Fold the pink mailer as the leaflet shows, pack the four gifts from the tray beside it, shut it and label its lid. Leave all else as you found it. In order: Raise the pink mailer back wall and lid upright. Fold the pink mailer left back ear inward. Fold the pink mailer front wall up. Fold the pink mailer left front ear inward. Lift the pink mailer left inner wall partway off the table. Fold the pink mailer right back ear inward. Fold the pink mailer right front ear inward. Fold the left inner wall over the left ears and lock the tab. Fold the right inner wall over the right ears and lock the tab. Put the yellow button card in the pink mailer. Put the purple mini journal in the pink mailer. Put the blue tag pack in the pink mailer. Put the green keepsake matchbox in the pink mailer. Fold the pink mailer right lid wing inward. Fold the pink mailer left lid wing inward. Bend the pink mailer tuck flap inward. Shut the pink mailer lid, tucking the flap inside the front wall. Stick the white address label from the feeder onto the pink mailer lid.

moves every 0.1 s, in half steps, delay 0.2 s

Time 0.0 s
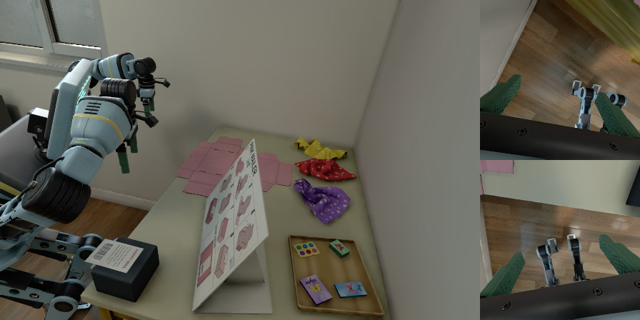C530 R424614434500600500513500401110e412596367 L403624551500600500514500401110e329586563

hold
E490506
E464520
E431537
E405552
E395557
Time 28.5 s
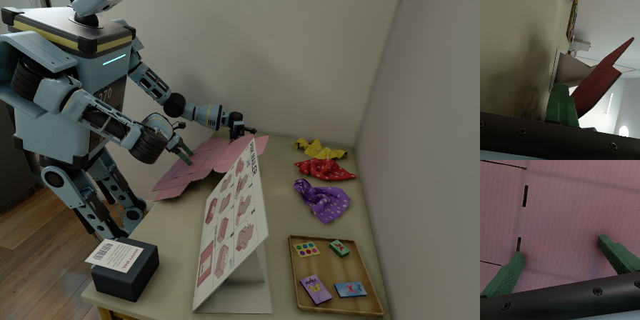C530 R456660517568573494512480403108e435605447 L513642519517517403496402482000e427619573

R505518497517496505500e500502465
R503518496521494506500 L500496502500502500500
R503520496521496508500 L482472507502508500500
R502520498519498508500 L463446511504514501500
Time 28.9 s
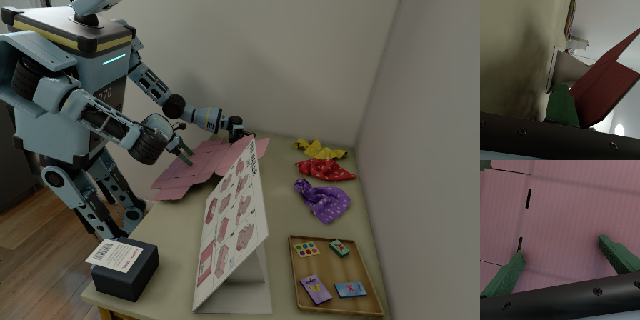C530 R457660517567574502516489402109e436605441 L512642516516515403496401484000e427619572

R502524498 L446440514506518501500
R500524498511500506500 L440448515506520503500e474512540
R500522498 L432458516506522503500e474510540
L428468517506520503500e471514533
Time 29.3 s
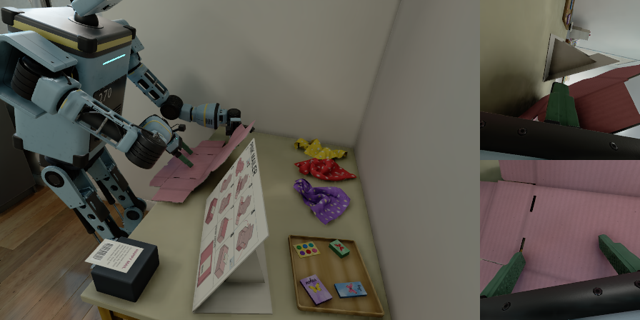C530 R457660517567574508517495402109e436605438 L503632518506519402495402481000e421623579

L423480518506516503500
L423490520506512501500
L423502520
L423514520504502501500
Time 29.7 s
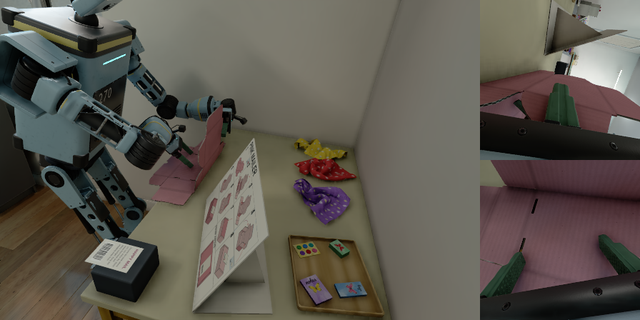C530 R457660517566574510517497402109e436605437 L486627522493524403494403476000e412627587

L423528518506502499500
L432532516504502499500
L459522511
L485510505
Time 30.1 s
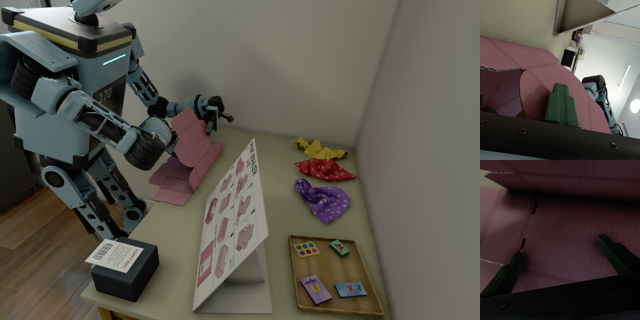C530 R457660517566574510517498402109e435605437 L470631526491528404493404473000e397631592

hold
L498504502502502502500
hold
hold
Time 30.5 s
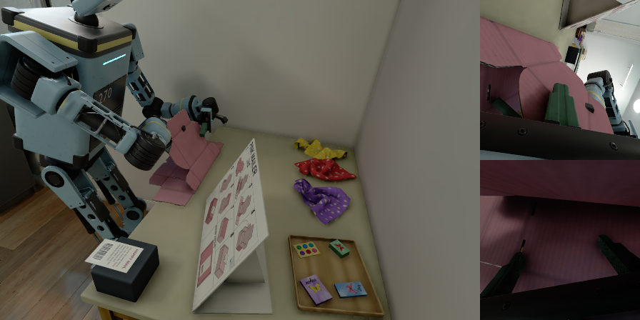C530 R456660517566574511518499402108e435605437 L466632527492528404493404473000e395632593

L531486508518512499500
L564470516537518499500
L588470529545514496500
L589482535548508495500
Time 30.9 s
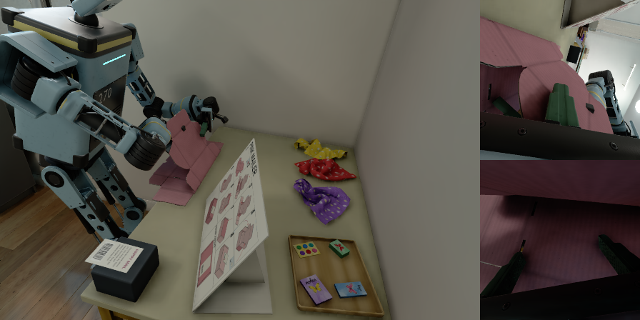C530 R456660517566574512518499402108e435605437 L470630528488537408491407464000e406627595

L583494546547502490500
L577508555545498486500
L564534563541494485500
R505516495 L550558558534492484500
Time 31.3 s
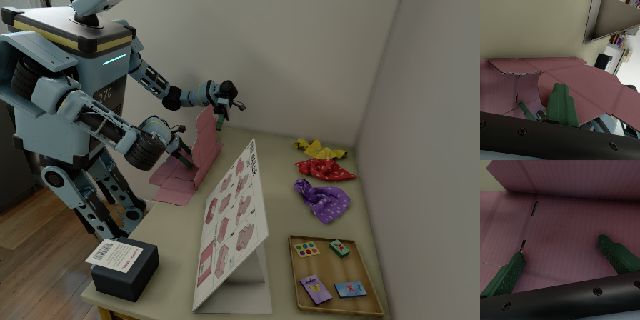C530 R456660517566574512518499402108e435605437 L488627536488567427484426435000e425613597

R505498495501502504500 L549584530523494488500
R506480489501504506485 L548596493509498494500
R514476458503518519500e508484467 L531592467491502502500
R518488426502532533476e502486445 L508580457480504510500
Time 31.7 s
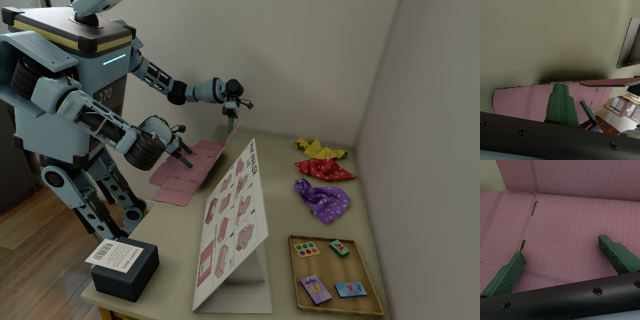C530 R456660517565575511518499402108e436605436 L500641545497581442481443420000e428611596

R519500410501538539500e496492436 L494560454476502510500
R519504410501538539488e493492438 L492536458480500507500
R517508418502534535500e492492446 L493518474489500504500
R515512432501530529500
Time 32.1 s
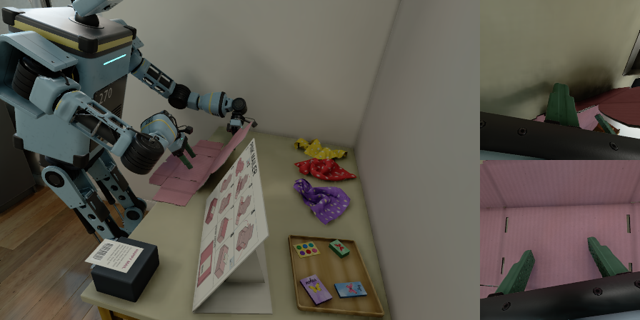C530 R460657501547588499494502400072e436602423 L502656536491573432483432429000e430613586

R509524461501518518500
R502532488
R500532498
R500532500 L496500501
